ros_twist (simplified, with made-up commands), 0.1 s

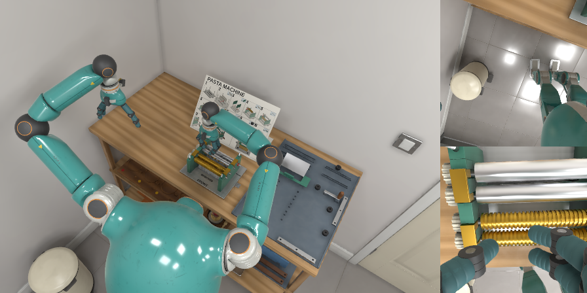R 489 28 176, -1 1 -100, -27 -96 -1, 26, tips 0 -22 145, 12 21 147, -12 21 147. L 331 330 408, 0 0 -100, 0 -100 0, 126, tips 0 75 145, 12 -74 147, -12 -74 147. Base. Camera -330 -218 1249, 61 14 -78, 30 -95 6

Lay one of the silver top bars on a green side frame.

right_twist: {linear: {x: 0.002, y: -0.226, z: -0.045}, angular: {x: 0.00, y: 0.00, z: 0.00}}
right_gripper: {position: 0.026}
right_thumb: {thumb_x: 0.000, thumb_y: 0.000, thumb_z: 0.000}
right_index: {index_x: 0.000, index_y: 0.000, index_z: 0.000}
right_middle: {middle_x: 0.000, middle_y: 0.000, middle_z: 0.000}
left_twist: {linear: {x: 0.000, y: 0.000, z: 0.000}, angular: {x: 0.00, y: 0.00, z: 0.00}}
left_gripper: {position: 0.126}
left_thumb: {thumb_x: 0.000, thumb_y: 0.000, thumb_z: 0.000}
left_index: {index_x: 0.000, index_y: 0.000, index_z: 0.000}
left_middle: {middle_x: 0.000, middle_y: 0.000, middle_z: 0.000}
cmd_vel: {linear: {x: 0.000, y: 0.000}, angular: {z: 0.00}}
